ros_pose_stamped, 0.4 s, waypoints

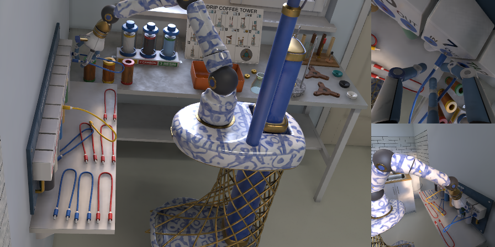R 589 -301 184, 41 -5 -91, 6 -99 8, 32, tips 0 -24 147, 21 13 147, -21 12 147. Base. Camera 508 1518 1253, -17 -79 -59, -98 11 14
pose: {position: {x: 0.5886, y: -0.3008, z: 0.1844}, orientation: {x: 0.977, y: 0.039, z: 0.208, w: 0.032}}
gripper: {position: 0.0322}
thumb: {thumb_x: 0.0000, thumb_y: -0.0236, thumb_z: 0.1466}
index: {index_x: 0.0213, index_y: 0.0135, index_z: 0.1470}
middle: {middle_x: -0.0206, middle_y: 0.0116, middle_z: 0.1466}
base: {forward: 0.0000, left: 0.0000, turn_left: 0.000}

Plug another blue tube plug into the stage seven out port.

pose: {position: {x: 0.5925, y: -0.3003, z: 0.1852}, orientation: {x: 0.928, y: 0.164, z: 0.325, w: 0.082}}
gripper: {position: 0.0318}
thumb: {thumb_x: 0.0000, thumb_y: -0.0238, thumb_z: 0.1469}
index: {index_x: 0.0220, index_y: 0.0114, index_z: 0.1469}
middle: {middle_x: -0.0205, middle_y: 0.0114, middle_z: 0.1462}
base: {forward: -0.0002, left: 0.0000, turn_left: 0.000}
